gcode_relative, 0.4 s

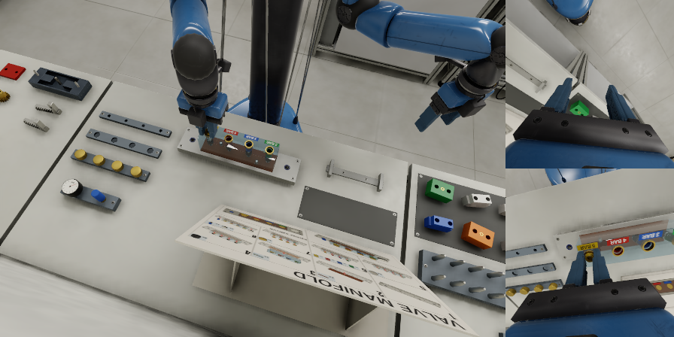R 437 -23 944, 0 0 -100, -1 100 0, 16. L 249 494 966, 0 0 -100, -57 82 0, 64. Base. Camera 783 180 1534, -43 -11 -90, -30 95 3

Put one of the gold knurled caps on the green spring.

T1 G91 G1 X1.5 Y-1.5 Z2.9 A0.0 B0.0 C0.0 S29.3
